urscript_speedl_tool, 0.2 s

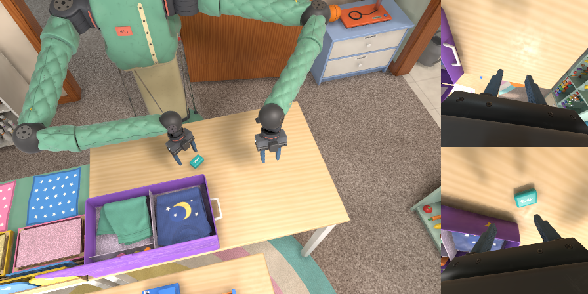R -206 1150 657, 17 97 -17, 71 0 71, 79. L 138 1055 583, 5 97 -24, 98 0 20, 47. Base. Camera 2048, -5 85 52, 100 5 0

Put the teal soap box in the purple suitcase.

speedl(in_tool([0.029, 0.090, 0.050, -0.03, 0.00, -0.16]), a=5) # right
rq_move(71) # right
speedl(in_tool([0.000, 0.000, 0.000, 0.00, 0.00, 0.00]), a=5) # left
rq_move(147) # left
set_base([0.000, 0.000, 0.00])
